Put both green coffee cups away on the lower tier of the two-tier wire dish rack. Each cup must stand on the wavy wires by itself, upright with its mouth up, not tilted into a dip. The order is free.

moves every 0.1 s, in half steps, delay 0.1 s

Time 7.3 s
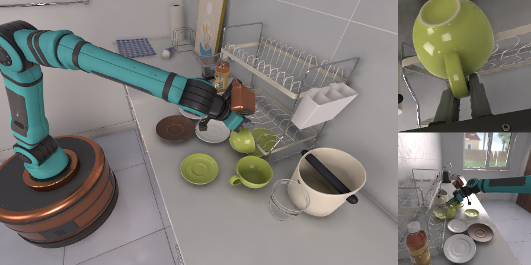C542 R549606376576560526466502594014

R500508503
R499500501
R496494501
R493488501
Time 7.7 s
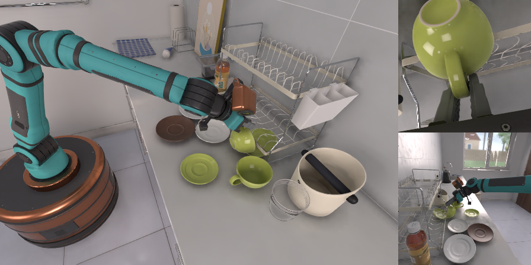C542 R549605376575561526466501594014

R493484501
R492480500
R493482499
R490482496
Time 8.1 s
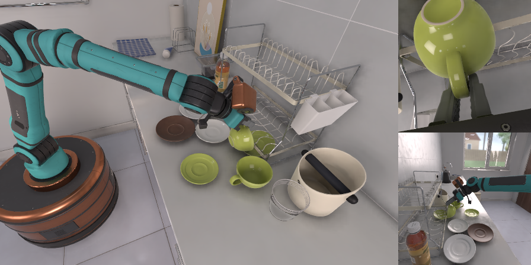C542 R549604376575561527466500594014

R486480494
R479480493
R470482490
R459484484
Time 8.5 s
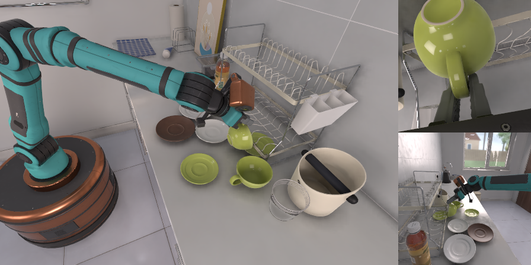C542 R547601375575560527466500594013

R453486481
R463488486
hold
R493498499
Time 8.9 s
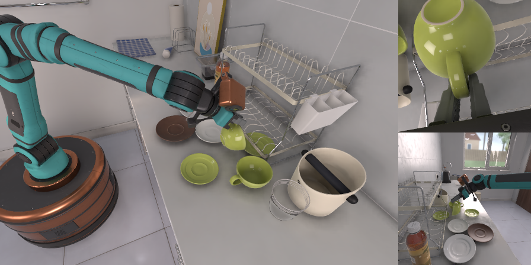C542 R540599372575560527466500594013

hold
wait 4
R497494497
hold
hold
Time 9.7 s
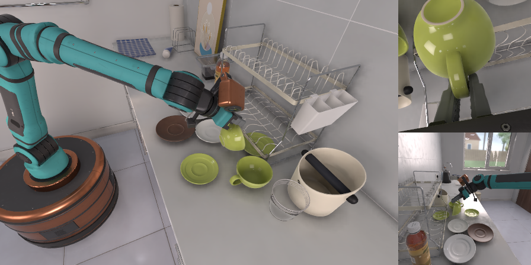C542 R540599372575560527466500594013

hold
hold
R480494494
R462492487500500497500
R441486477501500493500
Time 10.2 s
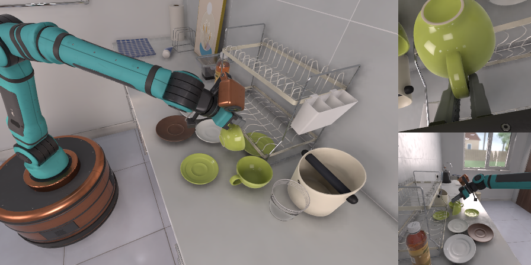C542 R540599372575561527466500594013

R428482470504500487500
R418484460507500479500
R410482454509502475500
R407484445512502469500
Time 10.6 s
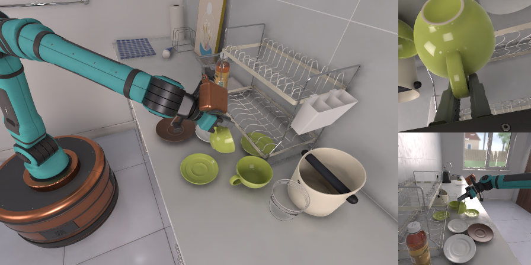C542 R529597367579554528466500594013

R410484440512502466500
R417488430513502465500
R423488424512502463500
R433492415513502462500
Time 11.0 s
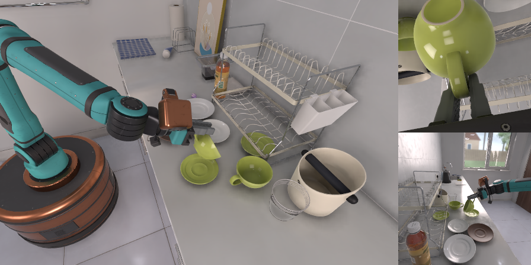C542 R513595357588536530467500595013

R443492408513502462500
R457496399513502462500
R471498394513502462500
R487504392512504463500
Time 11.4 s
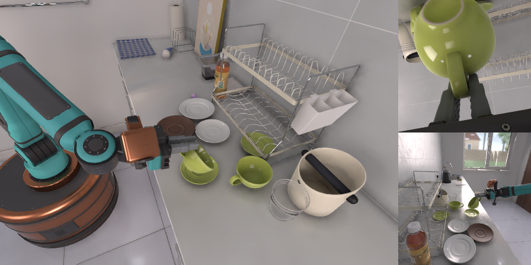C542 R503594341594513531468500595013

R499506394512504466500
R511508405510502470500
R516510420509502475500
R516510436507500482500
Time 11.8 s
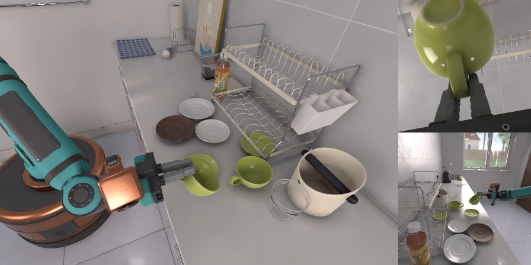C542 R503595323595492530470499595013

R515508455504500487500
R509504475501500493500
hold
R499498499500502497500
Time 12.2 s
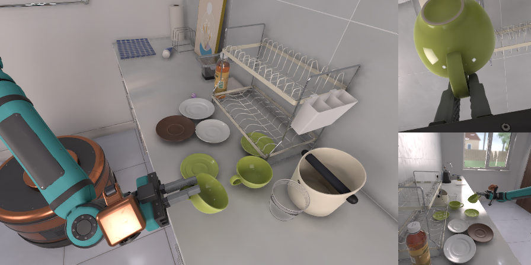C542 R505598313594483530470499595013

R499496501
hold
hold
hold
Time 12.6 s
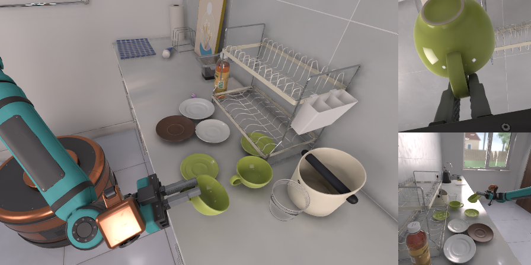C542 R505598313594482529471499596013

hold
R500496506
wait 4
R494508500501500496500
R489522500503500492500
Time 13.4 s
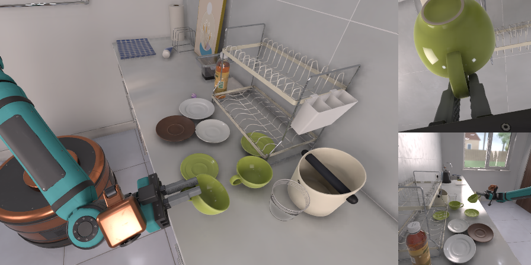C542 R506598313594482529471499596013

R486534497506500486500
R484536496506500483500
R487536498506498483500
R490532499504498484500
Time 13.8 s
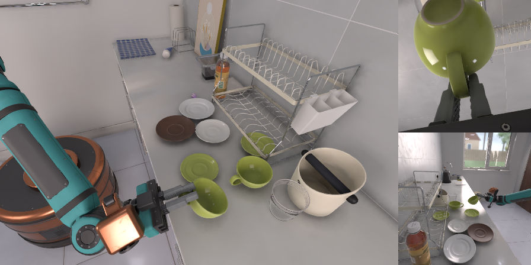C542 R504603312593475528471498596013

R496526501504498487500
R496518501503500492500
R497510503
R499504501500500497500
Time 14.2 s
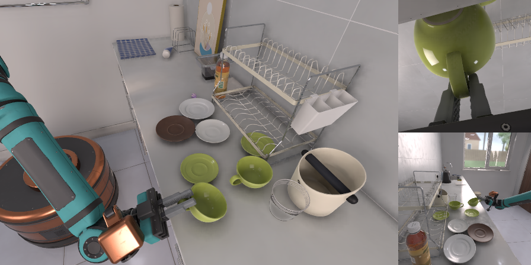C542 R503608312590468528470498595013

hold
hold
hold
R493502501500500500507
